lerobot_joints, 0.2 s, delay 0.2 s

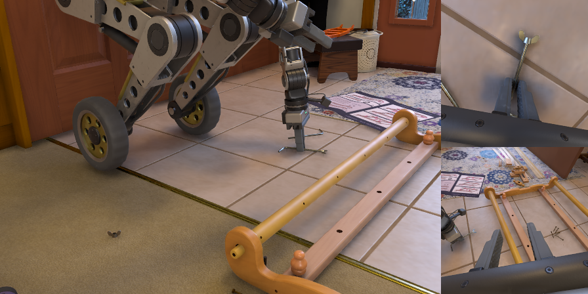R joints 58 27 -105 87 6 -6 -144, 443 57 369, 33 79 -52, 93 -20 30, 40. L joints 23 13 -117 19 78 -10 -120, 267 282 13, 12 5 -99, 37 -93 0, 10. Torso joints 16. Camera 962 -801 535, -64 67 -38, 73 68 -3
{"right_j1.pos": 58.4, "right_j2.pos": 26.7, "right_j3.pos": -105.1, "right_j4.pos": 87.4, "right_j5.pos": 6.4, "right_j6.pos": -5.8, "right_j7.pos": -144.5, "right_grip.pos": 36, "left_j1.pos": 23.5, "left_j2.pos": 13.2, "left_j3.pos": -117.1, "left_j4.pos": 18.9, "left_j5.pos": 78.2, "left_j6.pos": -10.2, "left_j7.pos": -120.0, "left_grip.pos": 10, "t1.pos": 16.0}

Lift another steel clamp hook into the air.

{"right_j1.pos": 58.4, "right_j2.pos": 26.7, "right_j3.pos": -105.1, "right_j4.pos": 87.5, "right_j5.pos": 6.4, "right_j6.pos": -5.8, "right_j7.pos": -144.5, "right_grip.pos": 36, "left_j1.pos": 23.5, "left_j2.pos": 13.3, "left_j3.pos": -117.0, "left_j4.pos": 18.9, "left_j5.pos": 78.2, "left_j6.pos": -10.2, "left_j7.pos": -120.2, "left_grip.pos": 0, "t1.pos": 16.0}
